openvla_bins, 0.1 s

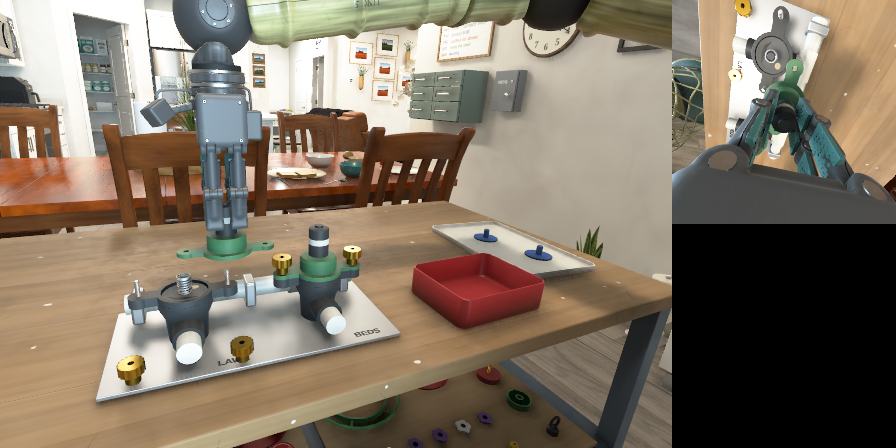R -146 -16 497, -4 95 31, -37 -30 88, 25. Camera 1105, 4 -95 -31

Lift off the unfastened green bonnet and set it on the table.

139 127 144 128 128 128 45
